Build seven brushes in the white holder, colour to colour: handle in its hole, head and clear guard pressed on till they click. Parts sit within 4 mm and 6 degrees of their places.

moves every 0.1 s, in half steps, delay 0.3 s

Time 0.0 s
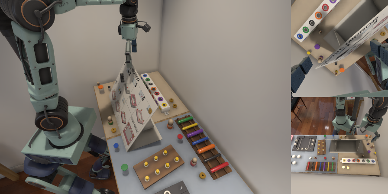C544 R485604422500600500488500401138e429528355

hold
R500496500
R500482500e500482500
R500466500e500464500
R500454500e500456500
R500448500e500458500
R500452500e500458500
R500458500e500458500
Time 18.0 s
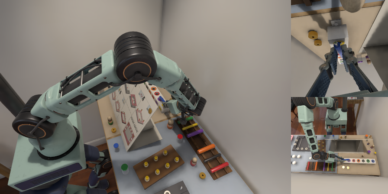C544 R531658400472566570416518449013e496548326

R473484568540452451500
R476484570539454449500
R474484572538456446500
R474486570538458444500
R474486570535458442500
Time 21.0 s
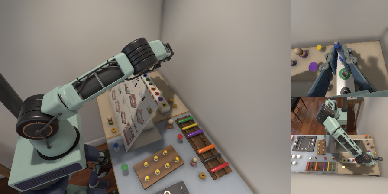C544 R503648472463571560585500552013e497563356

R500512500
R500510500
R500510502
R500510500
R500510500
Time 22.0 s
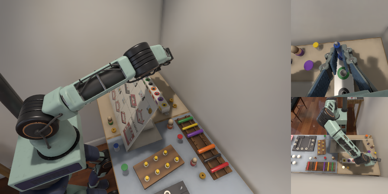C544 R503654472463571560585500552013e498567357

R500510500
R500512500
R500512500
R500510500
hold
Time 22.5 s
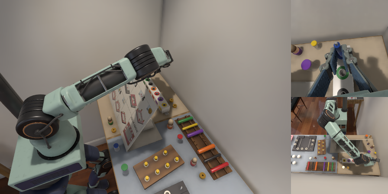C544 R503657472463571560585500552013e499569358

hold
R498500500500500500512
hold
hold
hold
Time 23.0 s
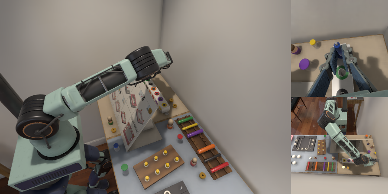C544 R503659472463571560585500552013e499570358

R502500500
R503494495
R506484490
R513472476496502501500
R524466461492506502500
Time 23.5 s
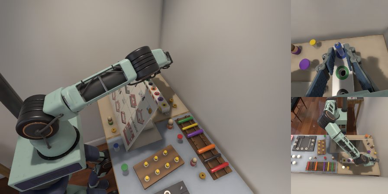C544 R503658472463571560585500552025e499569357

R533470443486514503500
R540482427481522505505
R545492415475530508500
R550500410469534509500
R550502408467536510500
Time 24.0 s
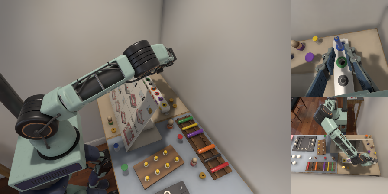C544 R510652461467575558589505544025e497558350

R550502408469540509500
R549504406469542509500
R551504405469542509500
R552504407469544507500
R551502405470546505500
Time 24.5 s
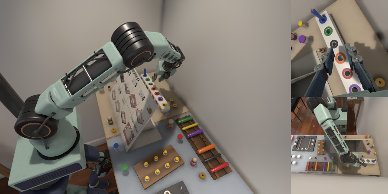C544 R524651436478587545598521507030e491545345

R548502408472548503500
R551504405472550503500
R552502407474550502500
R550502408475552500500
R550504408475554498500
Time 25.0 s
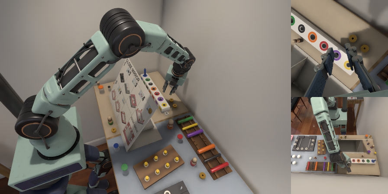C544 R538652410490596527588521458030e486539346

R549506412477552497500
R543512422481550498500
R534518436483544498500
R521522460487532499500
R510522481492520500500
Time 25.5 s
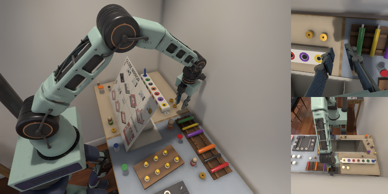C544 R553653385499600508557507418030e485538349

R504514493496510501500
hold
hold
hold
R498508500
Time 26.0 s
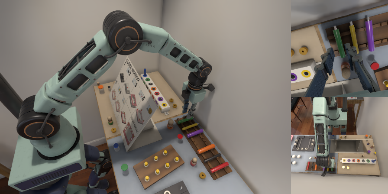C544 R557658378500600500537500407030e487542351

R498520500
R498534500500502500500
R498542500
R500544500
R500536500
R500520500
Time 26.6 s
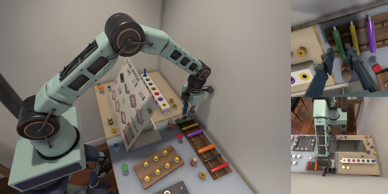C544 R556663378500600500536500407030e489545352

R500510500
hold
hold
R500500498500500500479
hold
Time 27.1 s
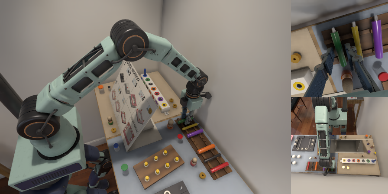C544 R556670378500600500536500407030e490548353

R500500500
hold
hold
hold
hold
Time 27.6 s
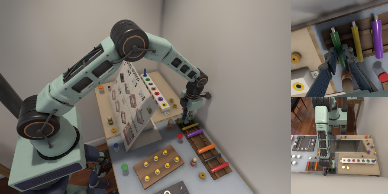C544 R556670378500600500536500407015e490548353

hold
R498492500500502500500
R497480503500508500500
R490464509500520500500
R483454516500534500500
R475450525500552500500
R466452531500564500500
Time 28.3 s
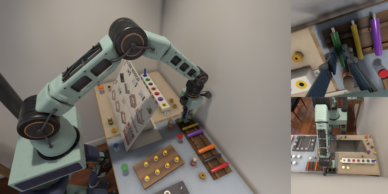C544 R555666378500600500529500404015e488545353

R457462537500570500500
R453474542500572500500
R450488547499572502500
R447498552500574502500
R448506550500574500500
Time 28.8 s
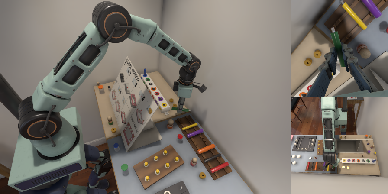C544 R545655387501600500470501405015e476536361

R453512542500570500500
R465522533500566500500
R477528522500556500500
R488526509500540502500
R497520503502526500500
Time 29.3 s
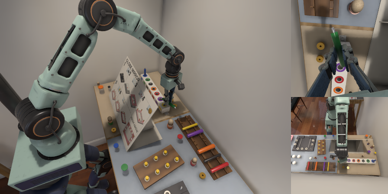C544 R532657399501600500417500444015e466535371

R500510500502512500500
hold
R500500500
hold
hold
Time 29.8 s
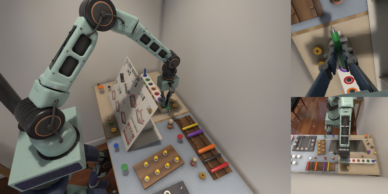C544 R530661401500600500407500464015e466537374

R500504500
R501510498
R501512498
R500510500500500500512
R500506500
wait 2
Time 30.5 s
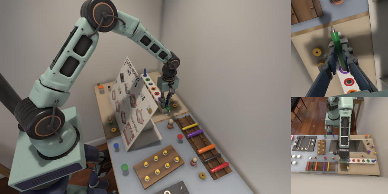C544 R531663400500600500407500463015e467538375

hold
R501500496507500502500
R502498493516500506500
R503498489525500510500
R503496487532500513500
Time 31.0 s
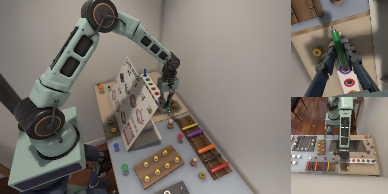C544 R531663400500600501407500463027e468538374

R505496486534500512500
R505496488534500512500
R503498489532500513500
R505498488532500513500
R505500488534500512500
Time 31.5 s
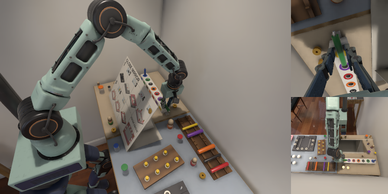C544 R532663398490596526407500463027e479536357

R505502488534500512500
R504502491531500511500
R502502493527500510500
R501504494523502509500
R501504496516502506500
